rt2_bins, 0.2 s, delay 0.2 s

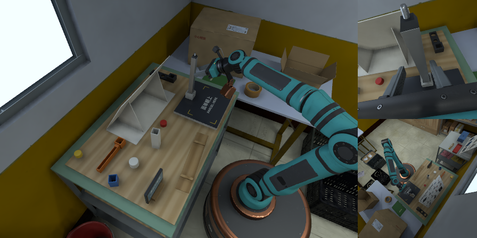R 569 -253 237, 83 0 -56, -1 -100 -1, 51. Base. Camera 297 618 959, 25 -58 -78, -90 -43 4

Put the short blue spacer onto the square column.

0 138 159 139 129 138 150 137 128 128 128
